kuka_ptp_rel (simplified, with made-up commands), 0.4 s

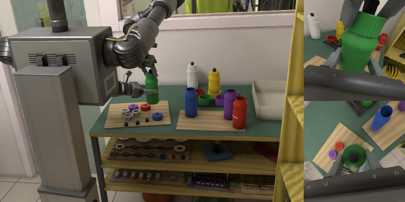R joints 117 19 -124 131 -71 -13 41, 479 -220 272, 37 -17 -91, -42 -91 0, 57. L joints 54 4 -104 92 24 -28 -127, 482 -222 186, 50 -85 -17, -86 -51 0, 67. Torso joints 927. Base. Camera -1026 -658 830, 87 26 -41, 25 -97 -7

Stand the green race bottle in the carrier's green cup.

R: GRIP(47.3)
L: PTP_REL {A1 0.17, A2 0.04, A3 0.03, A4 0.04, A5 -0.32, A6 0.10, A7 0.20}
L: GRIP(95.4)
